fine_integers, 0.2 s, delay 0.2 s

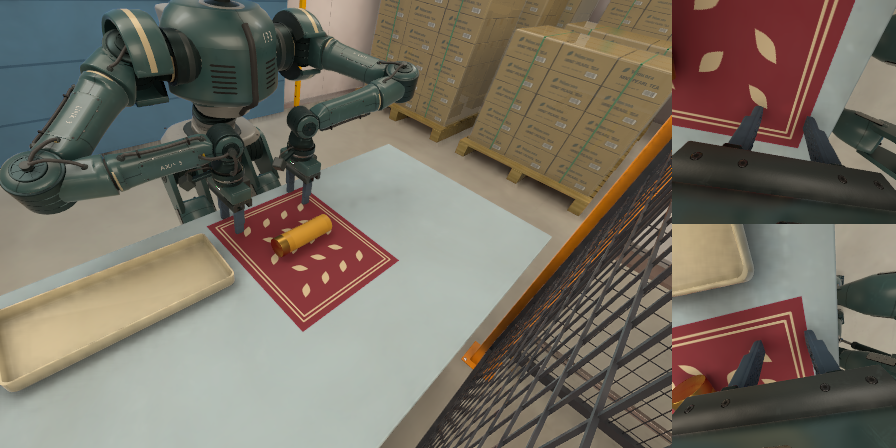R 299 -164 16, -1 0 -100, -100 0 1, 54. L 300 38 16, 0 1 -100, -100 -1 0, 54. Base. Camera 861 -456 570, -48 58 -65, 68 72 14
29949,-16358,1636,22225,-22168,-124,5369,29995,3759,1564,-22326,22053,114,5445,0,0,0

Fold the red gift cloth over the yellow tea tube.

29861,-16417,1261,22223,-22178,-112,5369,29748,3696,1275,-22323,22055,112,5445,-18,-6,1
